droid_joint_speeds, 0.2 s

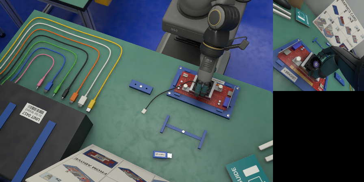R joints -24 -1 2 122 -35 29 53, 447 147 47, 0 -1 -100, 100 -2 0, 45, tips 13 9 105, 20 66 105, 5 66 105. Torso joints 383. Base. Camera 845 165 801, -36 -24 -90, -41 91 -8

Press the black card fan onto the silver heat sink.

[0.01, -0.05, -0.01, -0.02, 0.04, 0.02, -0.06, 0.43, -0.006, -0.104, 0.011, 0.006, 0.050, 0.005, -0.002, 0.055, 0.008, 0.000, 0.000, 0.000, 0.00]
